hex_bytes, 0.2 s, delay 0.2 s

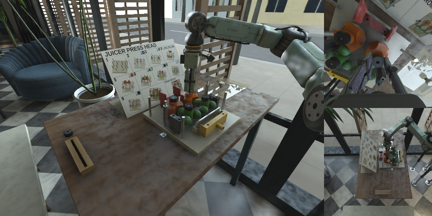R 120 298 638, 0 100 -1, 28 1 96, 29. Base. Camera 422, -1 54 84, 100 1 0

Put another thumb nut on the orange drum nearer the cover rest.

8007FF832800800800D56800800800
